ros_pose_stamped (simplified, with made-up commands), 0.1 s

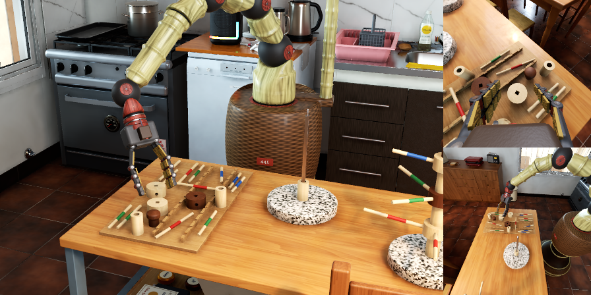R 742 -222 92, 39 42 -82, 73 -68 0, 80. Base. Camera 2093 287 795, -90 -21 -38, -23 97 0
pose: {position: {x: 0.7422, y: -0.2221, z: 0.0916}, orientation: {x: -0.874, y: -0.381, z: -0.277, w: 0.121}}
gripper: {position: 0.0800}
base: {forward: 0.0000, left: 0.0000, turn_left: 0.000}

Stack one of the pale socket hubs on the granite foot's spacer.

pose: {position: {x: 0.7420, y: -0.2222, z: 0.0862}, orientation: {x: -0.874, y: -0.381, z: -0.277, w: 0.122}}
base: {forward: 0.0001, left: -0.0002, turn_left: 0.000}
